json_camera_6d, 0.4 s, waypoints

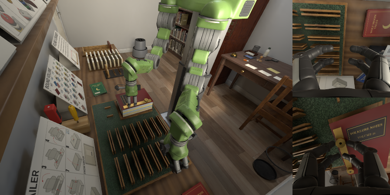R -90 35 825, -5 75 66, -15 -66 74, 27, tips 18 -22 146, 18 21 146, -18 9 142, -18 -10 142. L 103 257 554, -4 76 65, 41 61 -68, 36, tips 18 27 131, 18 -26 131, -18 -26 130, -18 26 131. Base. Camera 695, 5 -75 -66
{"right": {"position": [-0.090, 0.035, 0.825], "rotation": [-0.987, 0.063, -0.145, -0.150, -0.661, 0.736], "gripper": 0.027, "thumb": [0.018, -0.022, 0.146], "index": [0.018, 0.021, 0.146], "middle": [-0.018, 0.009, 0.142], "ring": [-0.018, -0.010, 0.142]}, "left": {"position": [0.103, 0.257, 0.554], "rotation": [0.911, -0.239, 0.335, 0.410, 0.609, -0.679], "gripper": 0.036, "thumb": [0.018, 0.027, 0.131], "index": [0.018, -0.026, 0.131], "middle": [-0.018, -0.026, 0.130], "ring": [-0.018, 0.026, 0.131]}, "base": [0.000, 0.000, 0.000]}

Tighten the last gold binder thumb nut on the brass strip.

{"right": {"position": [-0.090, 0.035, 0.825], "rotation": [-0.986, 0.068, -0.154, -0.160, -0.657, 0.737], "gripper": 0.033, "thumb": [0.018, -0.025, 0.147], "index": [0.018, 0.025, 0.146], "middle": [-0.018, 0.024, 0.146], "ring": [-0.018, -0.024, 0.146]}, "left": {"position": [0.102, 0.258, 0.554], "rotation": [0.911, -0.239, 0.335, 0.409, 0.608, -0.680], "gripper": 0.036, "thumb": [0.018, 0.026, 0.131], "index": [0.018, -0.027, 0.131], "middle": [-0.018, -0.026, 0.130], "ring": [-0.018, 0.026, 0.131]}, "base": [0.000, 0.000, 0.000]}
